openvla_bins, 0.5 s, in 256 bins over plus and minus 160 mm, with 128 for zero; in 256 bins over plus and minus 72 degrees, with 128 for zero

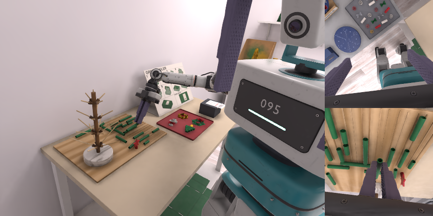R -126 67 1005, -37 93 -5, 80 28 -53, 11. L 115 -6 215, -8 90 43, -42 -42 80, 128. Base. Camera 581, 8 -90 -43

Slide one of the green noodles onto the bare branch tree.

109 86 56 145 148 100 0 128 128 128 128 128 128 255 128 128 128
